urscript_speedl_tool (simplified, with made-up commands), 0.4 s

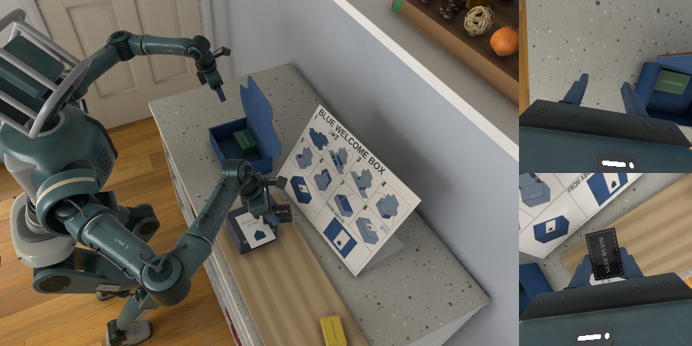R 40 949 651, 46 89 4, 10 0 -99, 49. L -148 970 1193, 23 97 10, 41 0 -91, 60. Base. Camera 1093, 0 77 64, 100 0 0

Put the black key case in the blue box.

right: speedl(in_tool([-0.049, -0.198, -0.006, 0.11, 0.00, -0.19]), a=5)
right: rq_move(169)
left: speedl(in_tool([0.000, 0.000, 0.000, 0.00, 0.00, 0.00]), a=5)
left: rq_move(116)
set_base([0.000, 0.000, 0.000])
